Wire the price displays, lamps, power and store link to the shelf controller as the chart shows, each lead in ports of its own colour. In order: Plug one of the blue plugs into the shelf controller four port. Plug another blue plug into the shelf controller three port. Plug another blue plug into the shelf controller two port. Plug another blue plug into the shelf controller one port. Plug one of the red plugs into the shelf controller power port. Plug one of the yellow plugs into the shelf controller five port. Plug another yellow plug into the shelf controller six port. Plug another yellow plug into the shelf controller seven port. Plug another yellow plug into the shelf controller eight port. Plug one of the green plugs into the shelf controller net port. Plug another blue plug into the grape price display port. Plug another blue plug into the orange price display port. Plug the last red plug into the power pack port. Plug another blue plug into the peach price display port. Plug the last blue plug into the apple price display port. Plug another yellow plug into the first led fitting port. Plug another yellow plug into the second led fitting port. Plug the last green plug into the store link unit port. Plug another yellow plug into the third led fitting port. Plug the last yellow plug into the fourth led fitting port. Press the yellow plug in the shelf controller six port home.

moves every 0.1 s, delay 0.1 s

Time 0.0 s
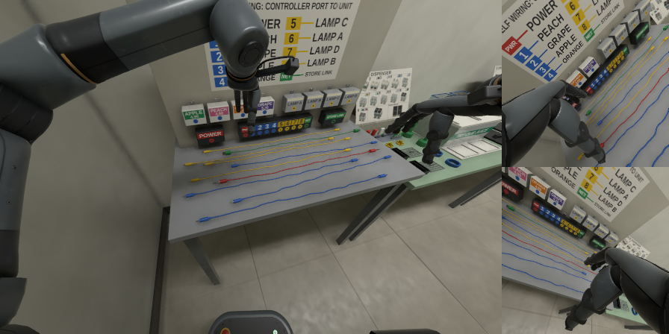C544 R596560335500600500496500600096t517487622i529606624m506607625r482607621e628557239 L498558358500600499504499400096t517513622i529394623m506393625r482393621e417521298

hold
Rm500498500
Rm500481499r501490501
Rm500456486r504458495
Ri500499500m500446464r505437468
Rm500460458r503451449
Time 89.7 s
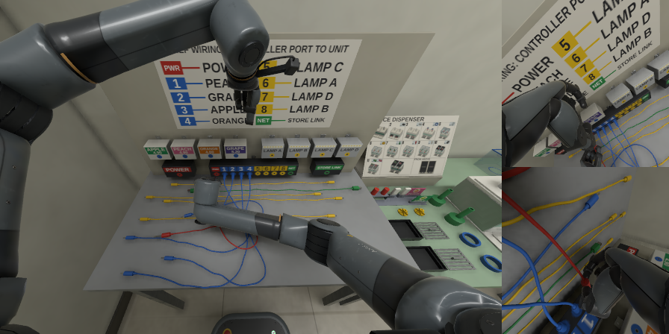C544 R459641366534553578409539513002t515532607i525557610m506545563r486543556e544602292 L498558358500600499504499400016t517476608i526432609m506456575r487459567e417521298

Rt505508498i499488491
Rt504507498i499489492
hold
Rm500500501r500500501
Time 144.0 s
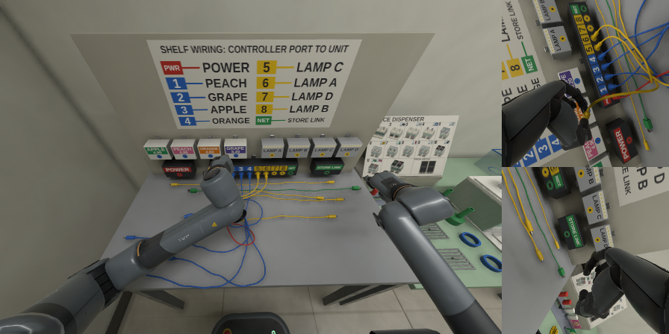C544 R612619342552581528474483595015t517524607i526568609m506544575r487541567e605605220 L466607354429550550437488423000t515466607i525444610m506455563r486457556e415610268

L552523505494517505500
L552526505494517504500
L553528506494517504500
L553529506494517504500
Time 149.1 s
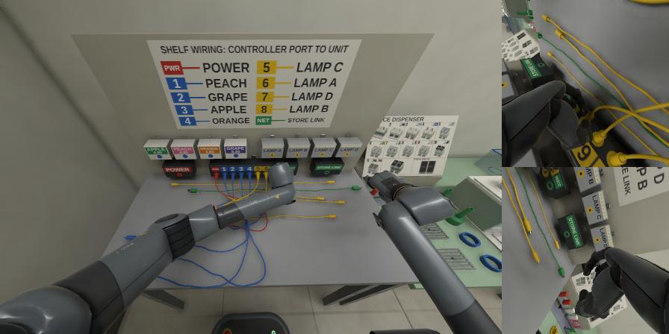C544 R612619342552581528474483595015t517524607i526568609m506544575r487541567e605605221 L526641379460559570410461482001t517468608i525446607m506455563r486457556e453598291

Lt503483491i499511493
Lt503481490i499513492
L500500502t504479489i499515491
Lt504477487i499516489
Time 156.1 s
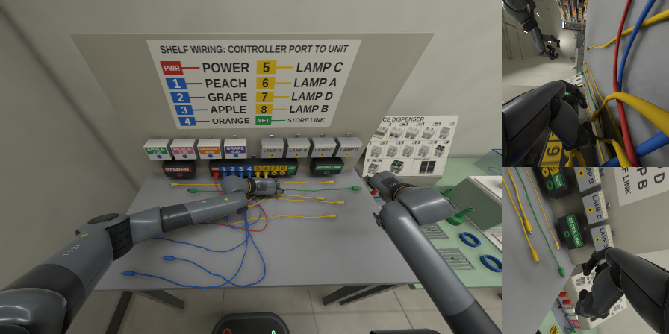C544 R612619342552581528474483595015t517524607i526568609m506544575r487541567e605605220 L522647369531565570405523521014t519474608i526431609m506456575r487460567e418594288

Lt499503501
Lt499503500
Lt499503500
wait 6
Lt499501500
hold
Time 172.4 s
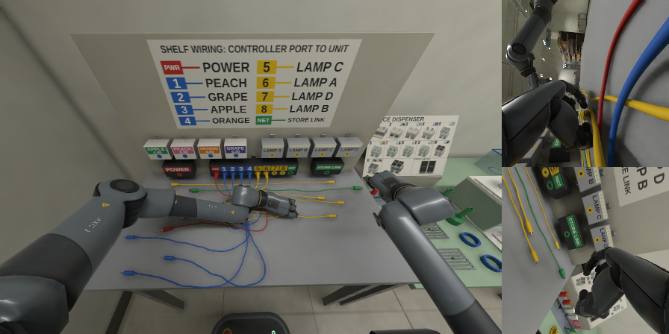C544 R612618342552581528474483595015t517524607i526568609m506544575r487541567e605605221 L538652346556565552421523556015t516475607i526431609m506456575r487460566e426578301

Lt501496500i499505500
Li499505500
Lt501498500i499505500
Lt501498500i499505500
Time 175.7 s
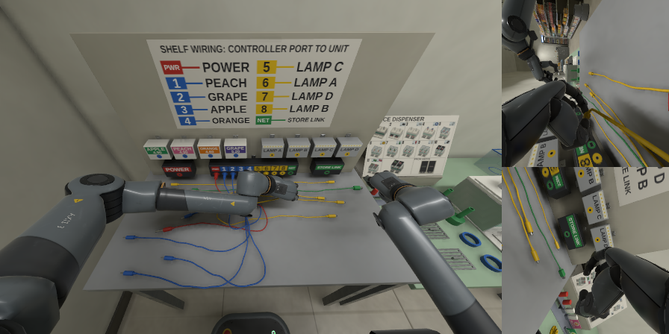C544 R612618342552581528474483595015t517524607i526568609m506544575r487541567e605605220 L534631351527569568406502535001t517467607i525444609m506455563r486457556e419574300

L493505514507479516500t504483491i499517487
L493506515507480516500t504481490i498519486
L493507516506482515500t505480489i499520485
L495508519505485511500
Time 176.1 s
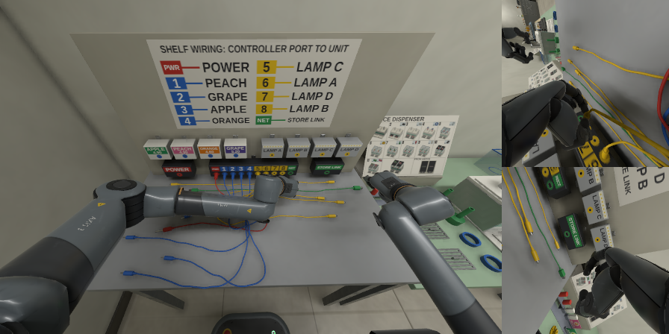C544 R612618342552581528474483595015t517524607i526568609m506544575r487541567e605605220 L529633358487564576403477503001t516467607i525445609m506455563r486457556e429579301

L496510522504489508500
L497512524502494505500
L499512524501497502500
L499510519501499501500
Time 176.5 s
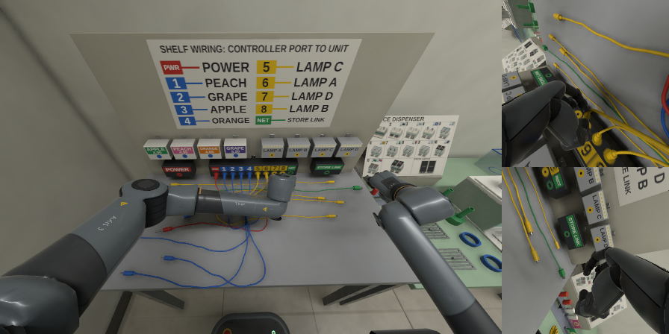C544 R612618342552581528474483595015t517524607i526568609m506544575r487541567e605605220 L526637367462555575409462482001t516467607i525445610m506455563r486457556e440580302

L499506513
L500503507t505482491i499518486
Lt505486493i499515489m500500499r500500499
L500500499t504491496i499511492
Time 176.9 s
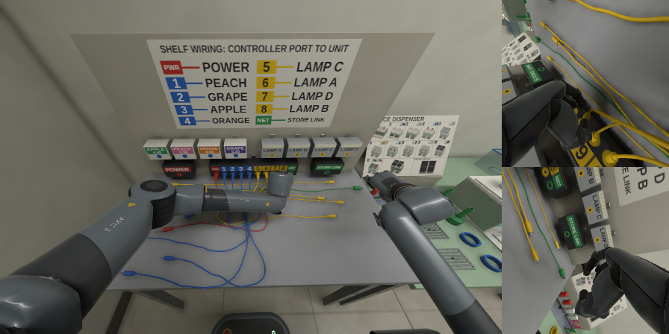C544 R612618342552581528474483595015t517524607i526568609m506544575r487541567e605605220 L525641374460554574410461480001t516467607i525445610m506455563r486457556e443581302

hold
Li499510493
Lm500500501
hold
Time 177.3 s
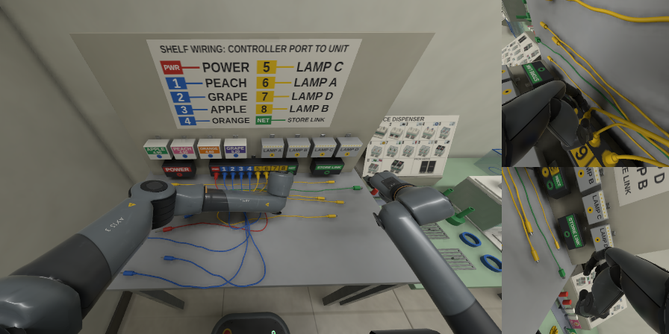C544 R612618342552581528474483595015t517524607i526568609m506544575r487541567e605605220 L525641374461554574410461480001t517468608i525445609m506455562r486457556e443581302

hold
L502499503495501499500
L503498505491502499500
L503498506t502490495i499511492r500500501
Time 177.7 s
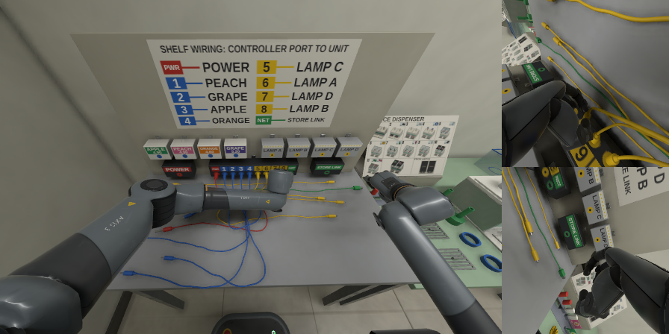C544 R612618342552581528474483595015t517524607i526568609m506544575r487541567e605605220 L526641375461556573410461482001t517468608i525445609m506455563r486457555e444580303

L501500505t502491496i499510493
L500499505
L499499505
L500499505
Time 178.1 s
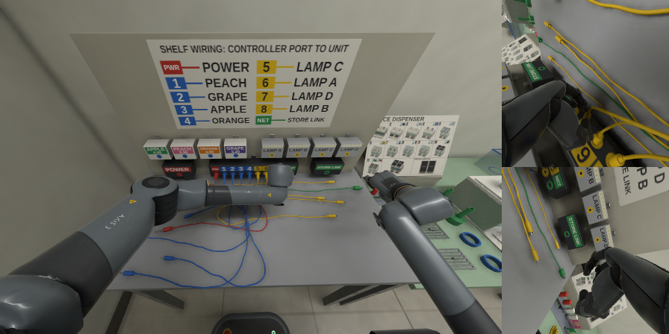C544 R612619342552581528474483595015t517524607i526568609m506544575r487541567e605605220 L526641377462560571409461485002t517468608i525445609m506455563r486457556e445579303

L500499505499500500500
Lt502488495i499511493
Lt502486493i499513491
Lt502483492i499514490
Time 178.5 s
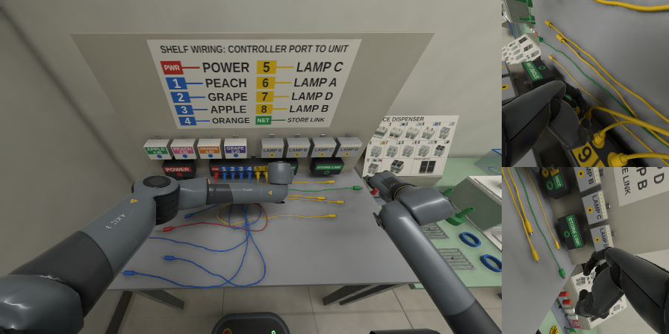C544 R612618342552581528474483595015t517524607i526568609m506544575r487541567e605605221 L527640379463561570409461486002t518468608i525445609m506455563r486457556e446578304

Lt503481491i499516489
Lt503480489i499518487
Lt503479488i499518486
hold
hold
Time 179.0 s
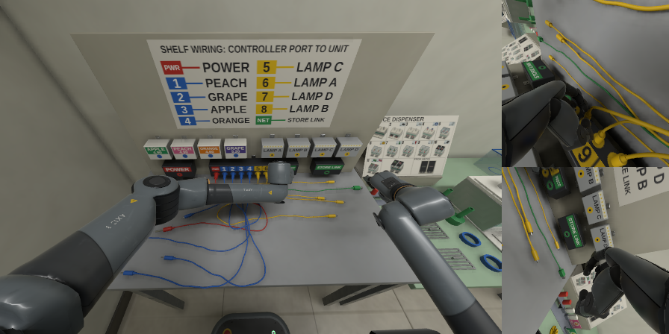C544 R612618342552581528474483595015t517524607i526568609m506544575r487541567e605605221 L527640379463561570409461486002t518468608i525445609m506455563r486457556e446578304

hold
L499500503501500500500
L499500504
L498500506
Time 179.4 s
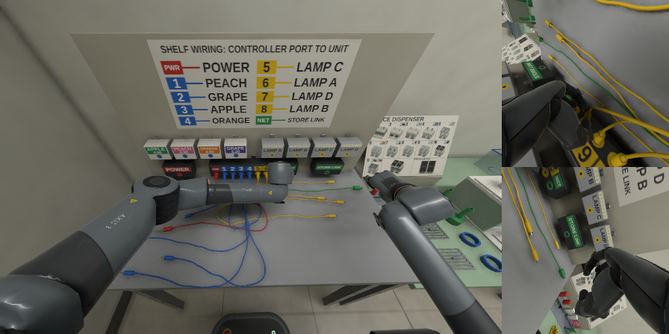C544 R612618342552581528474483595015t517524607i526568609m506544575r487541567e605605221 L527640379463560570409461486002t518468608i525445609m506455563r486457556e446578304

L497500509
L497500511
L497500512
hold
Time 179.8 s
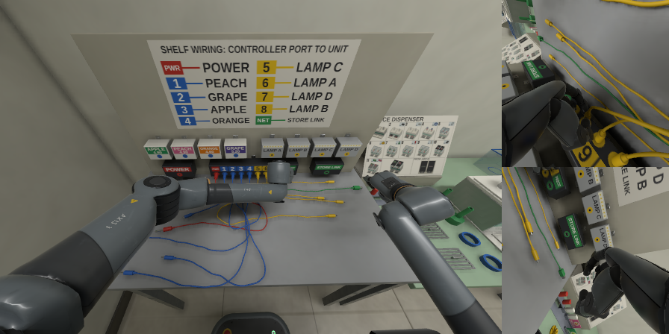C544 R612618342552581528474483595015t517524607i526568609m506544575r487541567e605605221 L526640380463560571409461486002t518468608i525445608m506455563r486457556e446578304

hold
hold
hold
hold
L499500503
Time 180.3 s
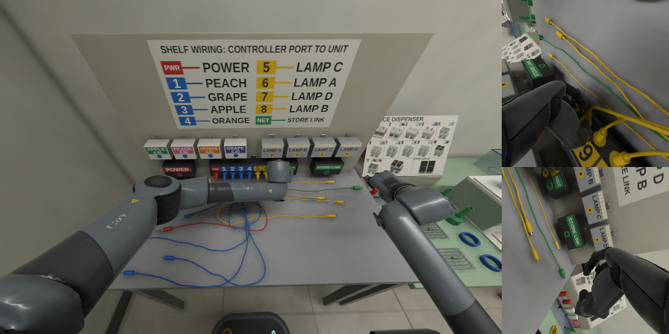C544 R612618342552581528474483595015t517524607i526568609m506544575r487541567e605605221 L526640381463560571409461486002t518468608i525445608m506455563r486457556e447578304

L500500500
L500500499
L500500498
Lt503480489i499517489
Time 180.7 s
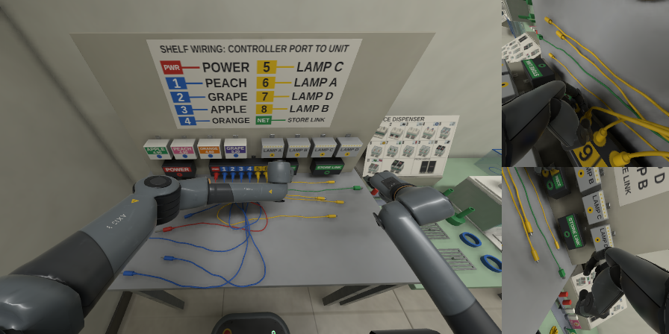C544 R612618342552581528474483595015t517524607i526568609m506544575r487541567e605605220 L527640380463560571409461485002t517468608i525445608m506455563r486457556e447578303

L500500498t502484492i499513492m500500499r500500499
L501500498500501500500t502488494i499509494
R500500499 Lt502490495i499508495
Lt502488494i499510494m500500501
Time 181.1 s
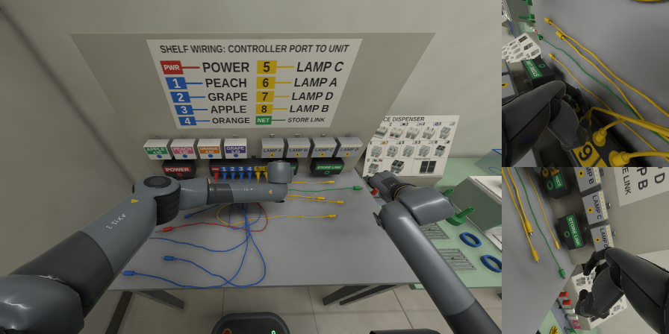C544 R612618342552581528474483595015t517524607i526568609m506544575r487541567e605605220 L526640380463560571409461486001t516468608i525445609m506455562r486457556e446578303

Lt503486493i499512492r500500501
Lt503483491i499514490
Lt504481490i499516489
Lt503485492i499513491
R500499500 L500500499t501495498i500505498
L500500500t500501500i500499500
R500500500 Lt500502500i500498500
